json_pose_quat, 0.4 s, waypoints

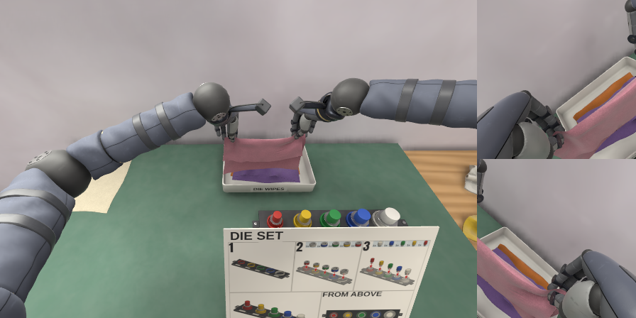R 608 -177 233, 0 8 -100, 98 19 1, 0, tips 17 46 122, 21 58 126, 4 54 125, -13 49 122, -28 51 109. L 597 15 233, 1 -7 -100, -100 9 -2, 0, tips 13 -45 122, 19 -56 125, 4 -55 125, -13 -49 122, -28 -52 110. Base. Head 0 48. Camera 129 -1 662, 67 0 -74, 0 -100 0
{"right": {"position": [0.608, -0.177, 0.233], "rotation": [0.025, -0.637, -0.770, -0.029], "gripper": 0.000, "thumb": [0.017, 0.046, 0.122], "index": [0.021, 0.058, 0.126], "middle": [0.004, 0.054, 0.125], "ring": [-0.013, 0.049, 0.122], "little": [-0.028, 0.051, 0.109]}, "left": {"position": [0.597, 0.015, 0.233], "rotation": [0.020, 0.675, -0.737, 0.029], "gripper": 0.000, "thumb": [0.013, -0.045, 0.122], "index": [0.019, -0.056, 0.125], "middle": [0.004, -0.055, 0.125], "ring": [-0.013, -0.049, 0.122], "little": [-0.028, -0.052, 0.110]}, "base": [0.000, 0.000, 0.000], "head": [0.000, 0.839]}

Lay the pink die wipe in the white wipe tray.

{"right": {"position": [0.608, -0.175, 0.233], "rotation": [0.024, -0.637, -0.770, -0.028], "thumb": [0.020, 0.075, 0.104], "index": [0.020, 0.034, 0.115], "middle": [0.005, 0.044, 0.120], "little": [-0.027, 0.051, 0.109]}, "left": {"position": [0.597, 0.017, 0.233], "thumb": [0.020, -0.074, 0.105], "index": [0.020, -0.035, 0.116], "middle": [0.005, -0.045, 0.120], "ring": [-0.013, -0.050, 0.122]}, "base": [0.000, 0.000, -0.071]}
